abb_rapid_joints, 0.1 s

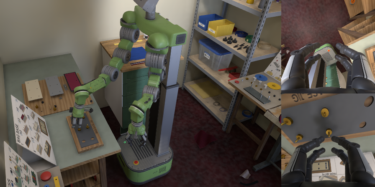R joints -37 41 15 47 133 113 99, 599 143 896, 24 -4 -97, 17 98 0, 17, tips 19 -16 147, 18 16 147, -18 16 146, -18 -16 146. L joints 48 -29 85 61 111 159 -150, 326 473 944, 0 0 -100, 85 -52 0, 40, tips 18 28 147, 18 -28 146, -18 -28 146, -18 28 146. Torso joints 716. Base. Camera 763 1345 2031, -37 -71 -60, -90 43 4
T_ROB_R: MoveAbsJ [-37.4,41.0,15.0,46.5,132.6,113.3,98.7], vmax, fine, tool0;
T_ROB_R: g_MoveTo 16.9;
T_ROB_R: Set_thumb [18.6,-16.4,146.6];
T_ROB_R: Set_index [18.4,16.4,146.8];
T_ROB_R: Set_middle [-18.4,16.4,146.3];
T_ROB_R: Set_ring [-18.4,-16.3,146.5];
T_ROB_L: MoveAbsJ [48.4,-29.4,85.2,61.1,110.6,159.0,-149.5], vmax, fine, tool0;
T_ROB_L: g_MoveTo 39.5;
T_ROB_L: Set_thumb [18.4,27.6,146.9];
T_ROB_L: Set_index [18.4,-27.9,146.1];
T_ROB_L: Set_middle [-18.4,-27.9,146.1];
T_ROB_L: Set_ring [-18.4,27.9,146.1];
Set_torso [715.9];
Set_base [0.0,0.0,0.0];

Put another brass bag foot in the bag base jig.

T_ROB_R: MoveAbsJ [-35.3,35.6,19.8,51.0,130.3,118.4,92.4], vmax, fine, tool0;
T_ROB_R: g_MoveTo 28.1;
T_ROB_R: Set_thumb [18.6,-22.2,146.6];
T_ROB_R: Set_index [18.4,22.4,146.8];
T_ROB_R: Set_middle [-18.4,22.3,146.3];
T_ROB_R: Set_ring [-18.4,-22.2,146.5];
T_ROB_L: MoveAbsJ [48.4,-29.5,85.3,61.2,110.6,159.0,-149.5], vmax, fine, tool0;
T_ROB_L: g_MoveTo 39.7;
T_ROB_L: Set_index [18.4,-28.2,146.2];
T_ROB_L: Set_middle [-18.4,-28.2,146.2];
T_ROB_L: Set_ring [-18.4,28.3,146.2];
Set_base [-0.2,-0.1,0.0];
